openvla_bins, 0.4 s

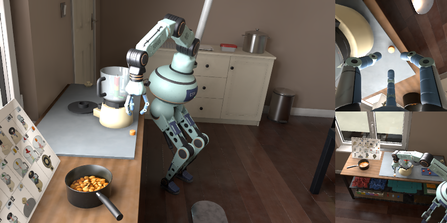R -154 -4 1413, -9 92 39, 44 39 -81, 50, tips 0 -33 147, 29 16 147, -29 16 147. Base. Camera 694, 9 -92 -39

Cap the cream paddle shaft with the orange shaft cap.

120 169 140 127 126 127 90 128 128 128 128 128 128 128 128 128 128 128 128
